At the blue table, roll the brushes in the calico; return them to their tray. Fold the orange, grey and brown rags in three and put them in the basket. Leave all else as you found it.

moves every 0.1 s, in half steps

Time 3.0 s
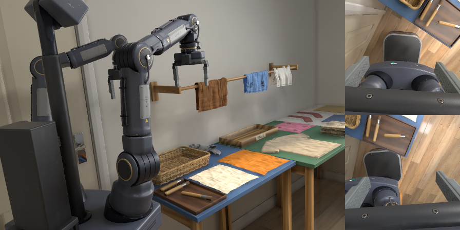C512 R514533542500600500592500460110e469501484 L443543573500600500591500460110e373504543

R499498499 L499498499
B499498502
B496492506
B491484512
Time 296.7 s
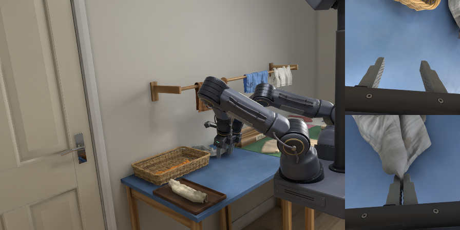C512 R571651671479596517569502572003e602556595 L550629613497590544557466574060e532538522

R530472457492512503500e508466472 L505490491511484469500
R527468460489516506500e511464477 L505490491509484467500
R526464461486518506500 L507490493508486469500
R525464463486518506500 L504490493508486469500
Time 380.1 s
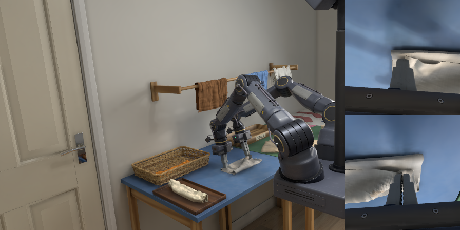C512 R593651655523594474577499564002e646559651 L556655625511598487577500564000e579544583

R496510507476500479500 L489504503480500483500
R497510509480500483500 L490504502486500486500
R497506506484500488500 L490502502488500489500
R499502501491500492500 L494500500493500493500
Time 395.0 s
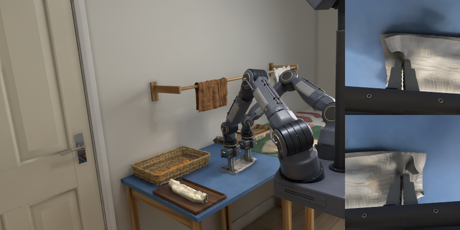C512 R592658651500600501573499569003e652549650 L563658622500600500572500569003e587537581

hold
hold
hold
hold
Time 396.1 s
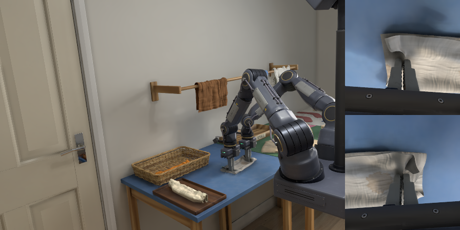C512 R592658651500600500573500569005e653549650 L563658622500600501572499569003e586536581

R513502510499500504540 L487500485501500499540
R516502512497500503528 L484502482501500499536
R517504514 L484502482500500497500
R513504510499500501500 L487502485500500497500
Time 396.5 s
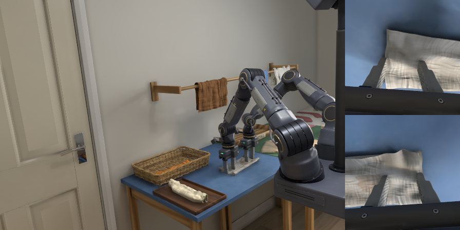C512 R595658653498600499573503569046e657549651 L560658619502600502572498569052e583535579

R510506507499500501500 L490502490503500497500
R507506501497500503500
L500500497501500499500
R504508498 L501502499
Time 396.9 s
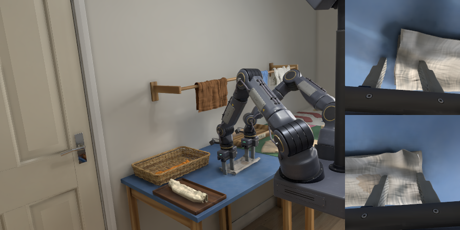C512 R596658654496600498573504568046e659550652 L559658618503600503572496569053e580535578

hold
hold
R504504498499500501506
R504502498
R504498498
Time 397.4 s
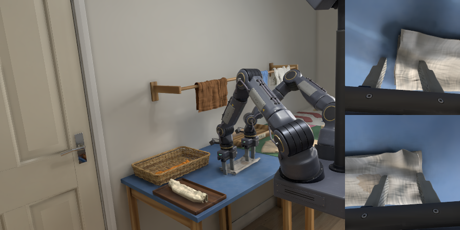C512 R596658654495600498573505569046e659550652 L559658618504600503572496569053e580535578

R503494500499500499500
R503494500
R501494501
R507496504
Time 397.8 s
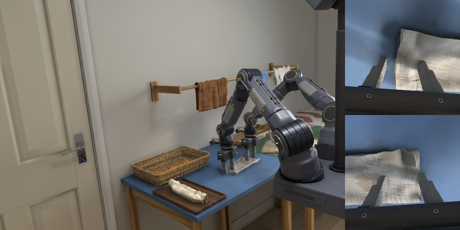C512 R596657654496600497573505569052e660549652 L559658618503600503572496569053e580535578

R509498505
R509500505
R504504504501500499500
R503506503
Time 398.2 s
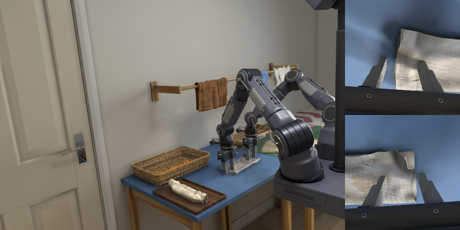C512 R598657656496600497573504569052e661549652 L559658618503600503572496569053e580535578

R501506499
R500506497
R500504497
R500502497
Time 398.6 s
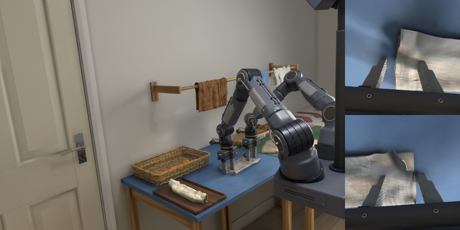C512 R598658656497600498573504568052e660550652 L559658618503600503572496569053e580535578

hold
R500502497
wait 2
R500502497500500500497 L500500497500500500497
L501500499501500499496
hold
R500504497501500501497
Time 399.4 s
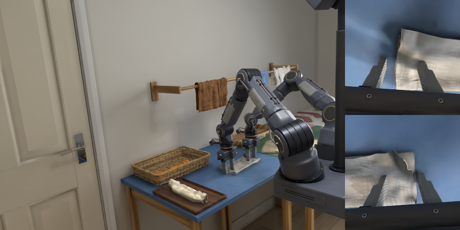C512 R597658656496600498573504568047e660550652 L559658618504600503572495569049e580535578

R498504496 L503502500
R498504496499500501497 L504502501501502499497
R496504493 L506502503
R496504493499500501497 L509502505501500499497
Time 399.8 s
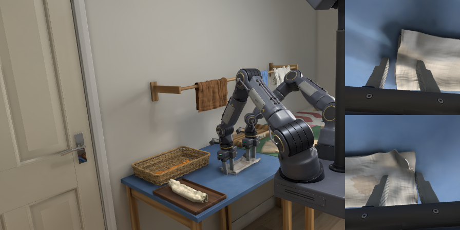C512 R597658655496600497573505568042e660550653 L559658618504600503572495569044e580535578

R493504490497500503500 L510502507503500497500
R493504490497500503497 L510500507503500497497
R491504489497500503500 L510502507504500496500
R490504487497500503497 L509502505503502497497
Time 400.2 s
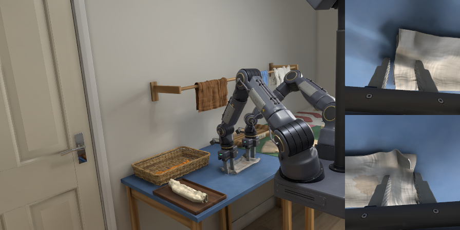C512 R596658655495600497573506568037e660551653 L560658620505600505572493569038e580535578

R490504487497500506500 L510502507504502496500
R490504487497500506497 L510502507504500496497
R490504487494500506500 L509502508504500496500
R491504486494500506497 L507502507504500496497
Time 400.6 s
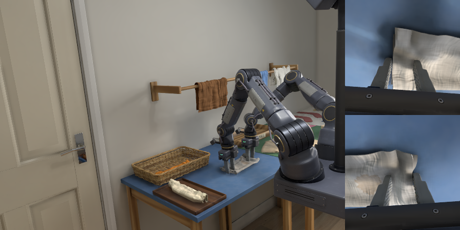C512 R595658654494600495573508568033e660551653 L561658621507600506572491569033e579535578

R490504487 L509502505
R490504487496500504497 L509502505504500496497
R490504487496500504500
R491504489496500504497 L506502503503502494497
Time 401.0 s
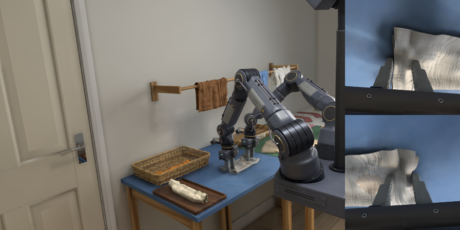C512 R595658653492600494573509568028e661551653 L562658621508599507572489569028e578535578

hold
R496504490499500504497 L503502503501500499497
hold
R498504493497500503497 L501502501501500499497
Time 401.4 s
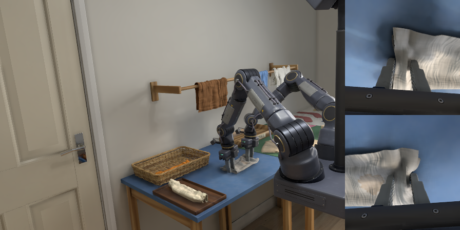C512 R594658653492599494573510568024e661551653 L562658622509599507572489569023e578535578

hold
R497504494497500503497 L501502499501500499497
hold
R497504494499500501497 L500502497500500500497
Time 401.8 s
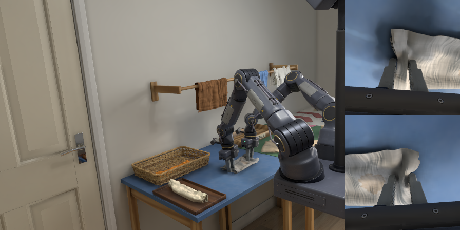C512 R594658653491599493572511568018e661552653 L563658622509599508572488569018e577535577

hold
R497504494499500501497 L500502497500500500497
R497504494499500501493 L500502497500500500493
L500502497500500500494
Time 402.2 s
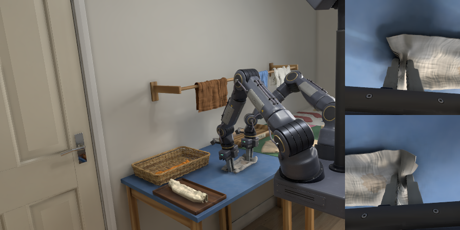C512 R594658653491599493572511568013e661552653 L563658622509599508572488569010e577535577

R498504496501500501495 L500502497500500500496
L500502497500500500497
R500504497500500500497 L500502497500500500497
hold
